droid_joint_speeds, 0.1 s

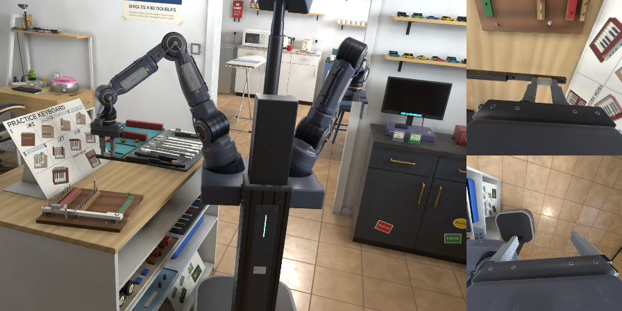R joints 32 -9 2 104 -17 75 -27, 286 -426 1108, 0 0 -100, 0 -100 0, 110. L joints 39 15 -71 102 25 55 50, 13 595 977, 1 1 -100, 21 98 1, 27. Torso joints 537. Base. Camera -1444 238 1544, 93 -8 -35, -6 -100 8

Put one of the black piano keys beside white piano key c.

[0.00, 0.00, 0.00, 0.00, 0.00, 0.00, 0.00, 0.00, 1.31, 0.45, 0.40, -0.58, 0.59, 0.45, -0.81, 1.00, 0.000, 0.000, 0.000, 0.00]
